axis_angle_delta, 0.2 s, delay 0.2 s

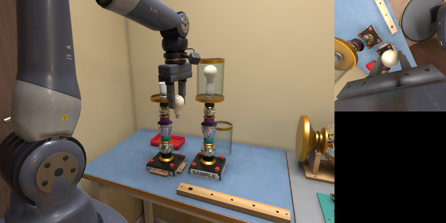R 451 -76 292, 1 -1 -100, -98 19 -1, 43. Base. Camera -122 -348 458, 84 45 -29, 46 -89 -4

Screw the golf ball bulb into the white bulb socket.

position: 2.2 3.6 9.0; rotation: -0.01 0.01 1.00 32.3; gripper: 3.8
base: 0.0 0.0 0.0
